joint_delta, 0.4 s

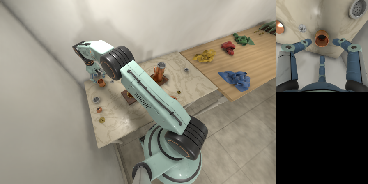R joints -24 58 50 -2 69 -56, 616 271 111, -1 0 -100, 17 99 0, 66, tips 0 -41 147, 35 21 147, -35 21 146. Torso joints 315. Base. Camera 30 182 701, 47 -22 -86, -42 -91 0

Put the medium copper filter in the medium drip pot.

R500510500500490501499t500499499i500500500m500500500 B500500500
